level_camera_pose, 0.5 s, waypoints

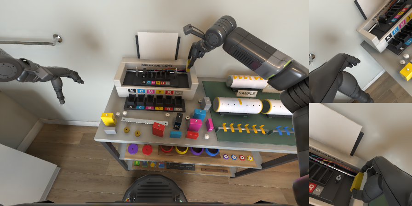R 175 360 547, -20 98 3, 13 0 99, 29, tips 15 16 124, 15 75 125, 6 45 63, -10 42 56, -22 42 51. L -340 368 358, 0 100 0, -25 0 -97, 96, tips 15 12 123, 21 -106 124, 4 -106 125, -13 -107 122, -28 -104 102. Base. Head 0 50. Camera 562, 0 78 62, 100 0 0
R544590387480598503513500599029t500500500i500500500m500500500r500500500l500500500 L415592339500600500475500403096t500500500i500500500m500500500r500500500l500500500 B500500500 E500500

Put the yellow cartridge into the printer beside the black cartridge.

R513586390480598502509500600014t501518497i502483497r500501499
